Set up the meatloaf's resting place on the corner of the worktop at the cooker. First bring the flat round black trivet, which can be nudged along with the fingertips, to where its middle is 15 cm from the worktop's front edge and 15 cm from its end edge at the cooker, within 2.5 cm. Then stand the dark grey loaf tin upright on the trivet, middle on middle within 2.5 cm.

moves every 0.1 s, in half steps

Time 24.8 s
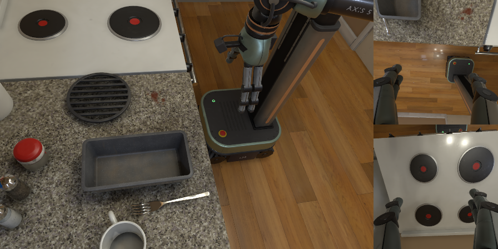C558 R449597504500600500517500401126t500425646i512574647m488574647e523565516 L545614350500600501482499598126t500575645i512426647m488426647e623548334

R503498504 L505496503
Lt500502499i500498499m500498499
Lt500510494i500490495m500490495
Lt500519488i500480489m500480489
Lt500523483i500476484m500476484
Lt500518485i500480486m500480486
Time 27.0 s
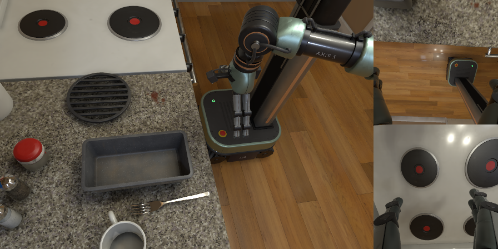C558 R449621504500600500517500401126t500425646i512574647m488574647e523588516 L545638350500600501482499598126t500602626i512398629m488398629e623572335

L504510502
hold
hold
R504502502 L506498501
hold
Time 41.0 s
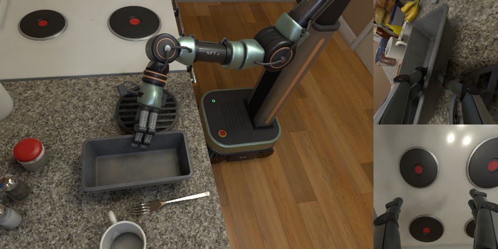C558 R449623504500600500517500401126t500425646i512574647m488574647e523591516 L487649325480563425467567566005t500511646i512489647m488489647e576621388

L502500501t500499500i500506500m500505500
Lt500498499i500502499m500501499
Lt500488494i500510495m500510495
Lt500476487i500518490m500517491
Lt500470481i500525487m500523488
Li500524487m500523488
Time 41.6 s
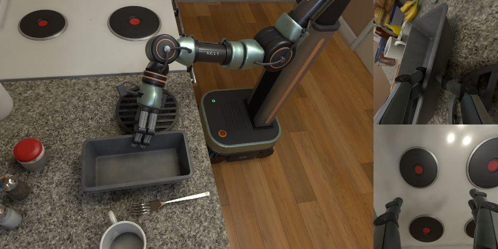C558 R449623504500600500517500401126t500425646i512574647m488574647e523591516 L487650325480564426467567566000t500508645i512491647m488491646e576621388

Lt500473483
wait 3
L502494501
hold
hold
L503478504
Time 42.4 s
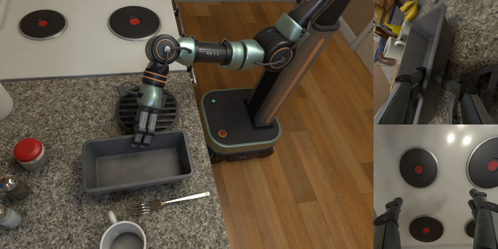C558 R449623504500600500517500401126t500425646i512574647m488574647e523591516 L487650325480564426467567567000t500507644i512491647m488492646e576621388

L503462504
L506448510497504501500t500474484i500525486
L511446522498508499500
L516462543498518499500t500479487i500527484m500524486
L521482562497528501500t500481489i500528483m500526485
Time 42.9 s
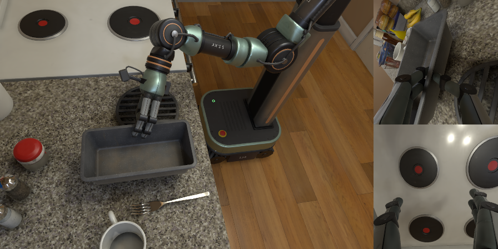C558 R449623503500600500517500401126t500425646i512574647m488574647e523591516 L488640329475564427472567569000t500503641i512490648m488491647e579622388

L524496572497534501500
L525494571497534501500
L524496570500534500500
L524496570500534500500t500482490
L524496570497534501500
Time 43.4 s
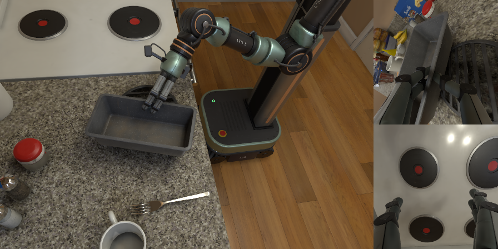C558 R449623504500600500517500401126t500425646i512574647m488574647e523591516 L494640348453564439494567574000t500503641i512490648m488491647e596630394

L524496570497534501500
L524496570500534500500t500482491i500529482m500526484
L522498564500532500500
L516510550497526501500
L512520536497518501500
